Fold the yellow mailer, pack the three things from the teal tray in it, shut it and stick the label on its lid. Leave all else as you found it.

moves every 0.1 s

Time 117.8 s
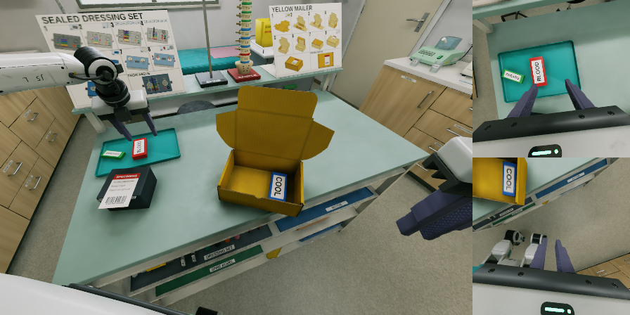C546 R574575278500600500598500478021e628511226 L414599373491595528594499533073e383523289

L469524512501498501500
L478520508
L486513505
L494506503
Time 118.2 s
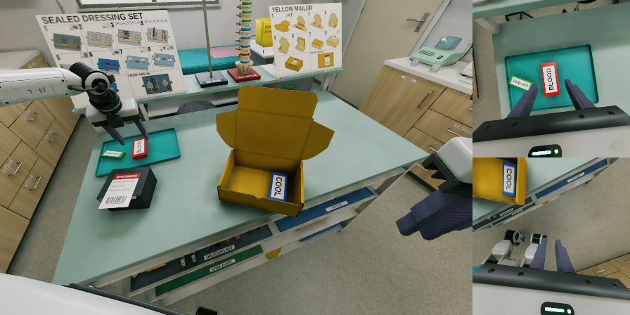C546 R574575278500600500598500478021e628511226 L403608377489595529594500535073e383527289

hold
hold
L500500500
hold
L499505501
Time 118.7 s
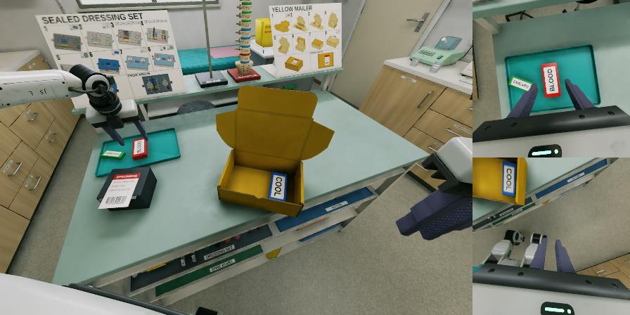C546 R574575278500600500598500478021e628511226 L403608377489595529594500535073e383527289

L499510504
L498517507
L498522508
L497522507
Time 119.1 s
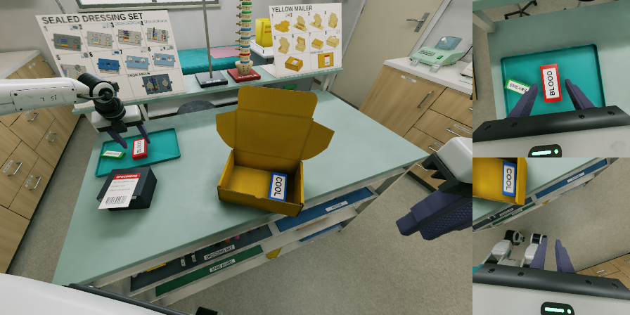C546 R574575278500600500598500478021e628511226 L402615379489595529594500535073e385529292

L498520506
L498515505
L499510503
L500504502
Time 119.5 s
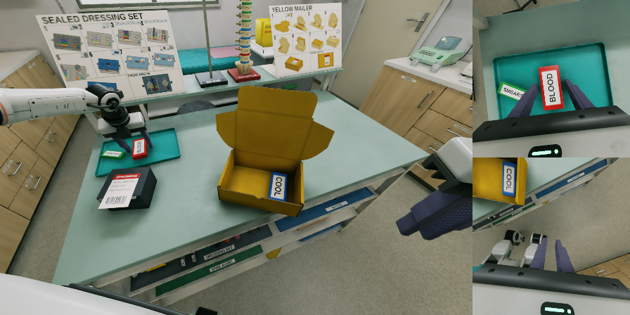C546 R574575278500600500598500478021e628511226 L401622381489595529594500535073e387532295

L500501501
hold
L500500499500501500497
hold
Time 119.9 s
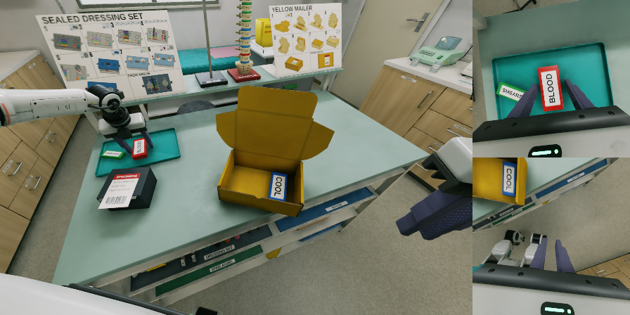C546 R574575278500600500598500478021e628511226 L401623382489595529594500534073e387533295

L500500500500500500500
hold
L500500500
L500500500500500500497
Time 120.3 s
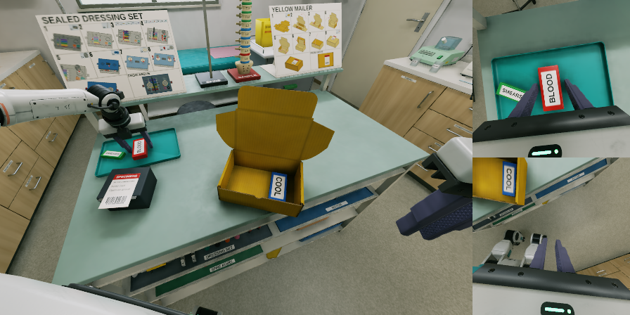C546 R574575278500600500598500478021e628511226 L401623382489595529594500534070e387533295

hold
L500500500500500500497
hold
L500500500500500500497
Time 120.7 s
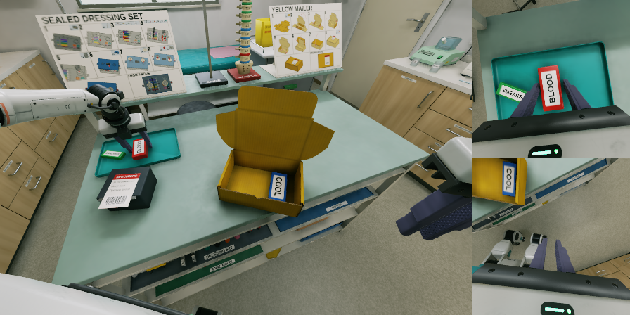C546 R574575278500600500598500478021e628511226 L401623382489595529594500534064e387533295

hold
L500500500500500500497
hold
L500500500500500500497
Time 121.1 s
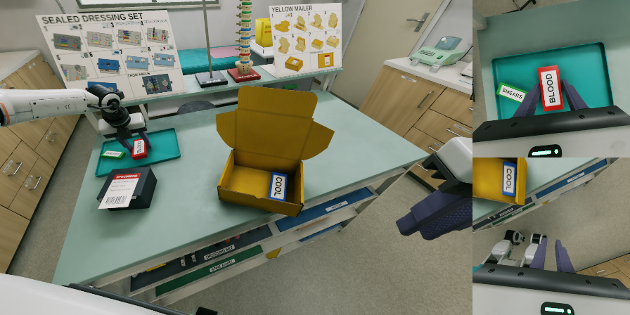C546 R574575278500600500598500478021e628511226 L401623382489595529594500534058e387533295

hold
L500500500500500500497
hold
L500500500500500500497
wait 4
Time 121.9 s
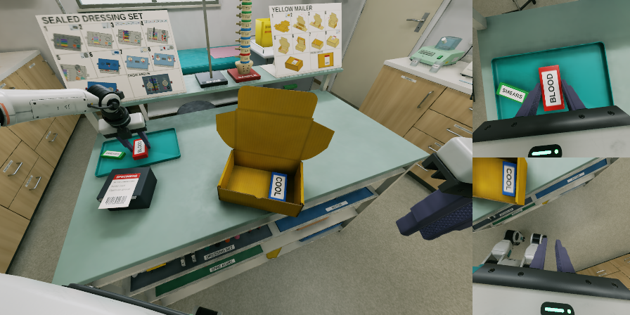C546 R574575278500600500598500478021e628511226 L401623382489595529594500534051e387533295

L500495500
L500489500
L502480499
L506472498500501500500
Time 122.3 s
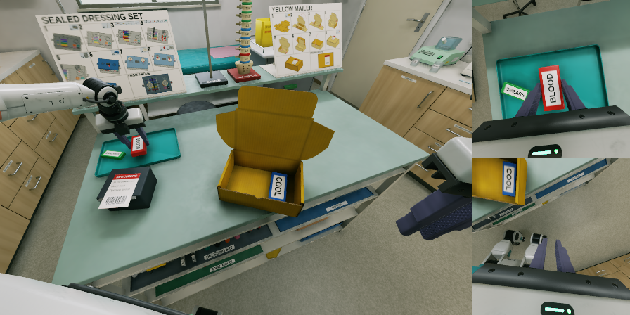C546 R574575278500600500598500478021e628511226 L402616381490595529594500534051e386531294

L513465495500502500500e497484495
L520461492500503500500e497482494
L524461490500504500500e498484495
L528465488500505500500
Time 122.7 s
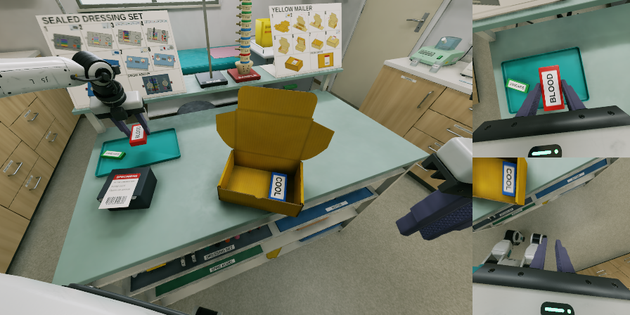C546 R574575278500600500598500478021e628511226 L411600378491595530596500529051e385524291

L537477482499507500500
L545489477499509500500
L550496475500511500500
L552499474500512500500e506494504
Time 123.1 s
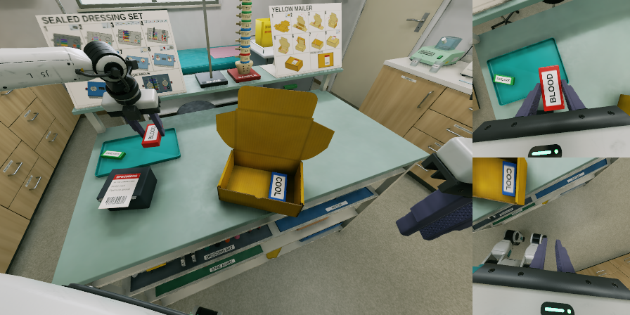C546 R574575278500600500598500478021e628511226 L431595367495595531599500515051e385521290

L553500473499512499500e509491506
L553499472499512499500
L553499472500512500500
L552500473500512500500
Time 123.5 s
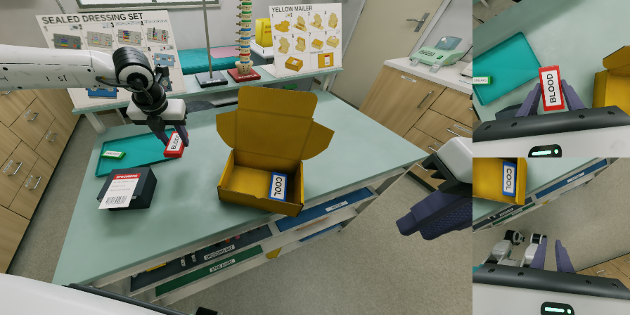C546 R574575278500600500598500478021e628511226 L454595355501595532600501496051e390517294

L552500474499512499500e522491514
L553500475499511499500e527489515
L555499479500510499500
L557499483500509500500
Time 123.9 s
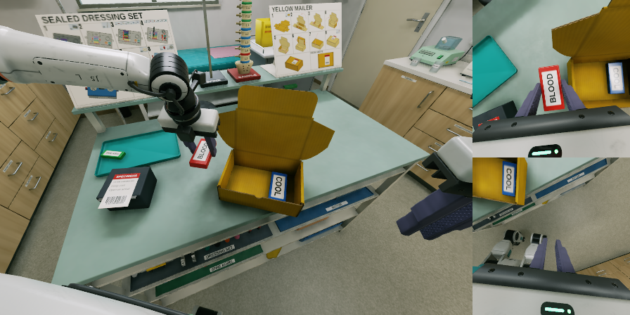C546 R574575278500600500598500478021e628511226 L478594345506595531598500480051e402513301

L557500487500507500500
L556501490
L548505493e543498513
L538510495e536500509
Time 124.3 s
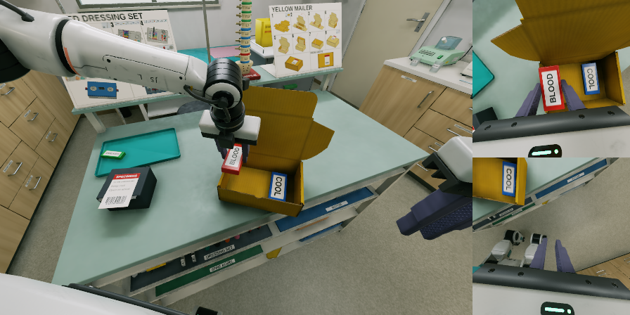C546 R574575278500600500598500478021e628511226 L501596341507595530597501476051e422512308

L525512498500501499500
L513510499
L505505500
hold
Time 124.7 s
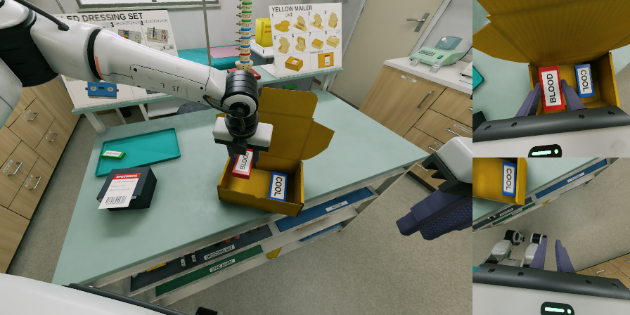C546 R574575278500600500598500478021e628511226 L506600340508595530597500475051e430513310

hold
L500500500
L500501500
L500506500
L500514500
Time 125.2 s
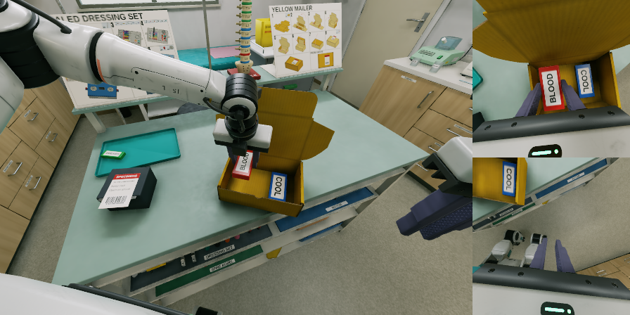C546 R574575278500600500598500478021e628511226 L506602340508595530597500475051e430514310

L500525500
L501532501
L501533501
L500530500
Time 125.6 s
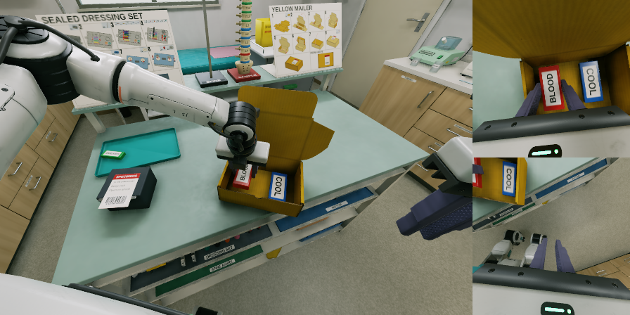C546 R574575278500600500598500478021e628511226 L506615341508595530597500475051e432520312

L500524499
L500518500
L500512500
L500508500500500500508
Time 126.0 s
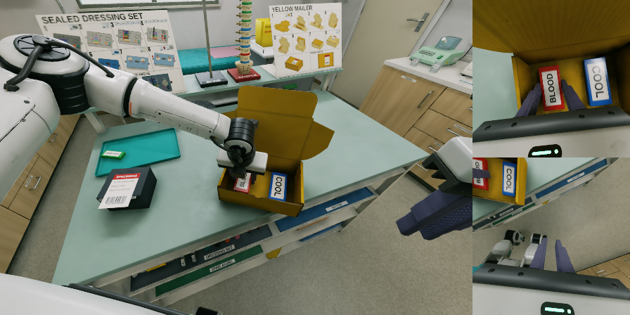C546 R574575278500600500598500478021e628511226 L506622341508595530597500475051e434525313

hold
hold
hold
hold
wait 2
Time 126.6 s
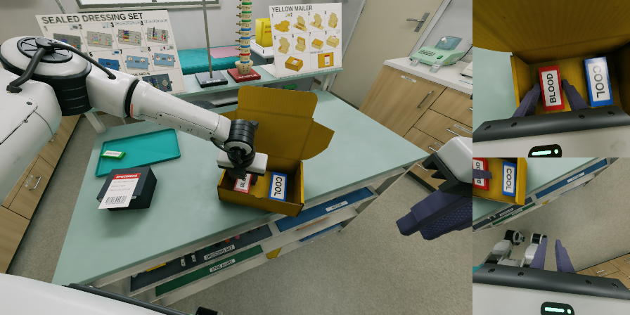C546 R574575278500600500598500478021e628511226 L506623341508595530597500475059e434526314

L500494499
L500485499
L499474498e496482496
L499466497500500500495
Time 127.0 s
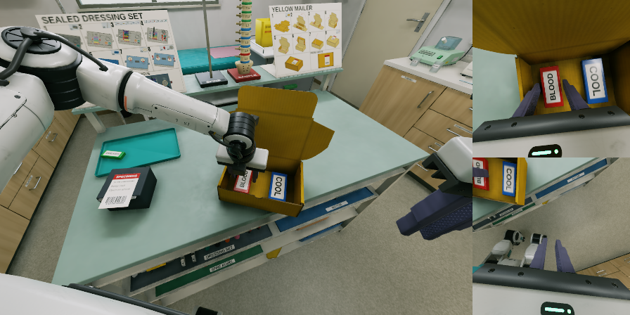C546 R574575278500600500598500478021e628511226 L506617340508595530597500475059e433522313

L498459496
L495457497
L483465501499499500500
L469476506499497500500
